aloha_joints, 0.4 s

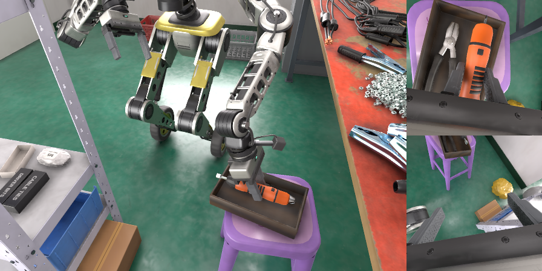R joints 37 19 -54 135 -147 93 -5, 348 33 742, 42 53 -74, 91 -22 36, 110. L joints 61 44 -86 53 57 -69 -72, 513 476 515, 2 42 -91, 100 -4 1, 33. Torso joints 189. Camera 971 507 1077, -70 -29 -65, -37 93 -1
[1.064, 0.763, -1.509, 0.919, 0.990, -1.212, -1.251, 0.30, 0.654, 0.339, -0.944, 2.360, -2.558, 1.615, -0.088, 1.00, 0.189]

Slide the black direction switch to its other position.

[0.982, 0.622, -1.503, 0.658, 0.977, -1.068, -1.324, 0.00, 0.654, 0.340, -0.944, 2.361, -2.558, 1.614, -0.088, 1.00, 0.189]
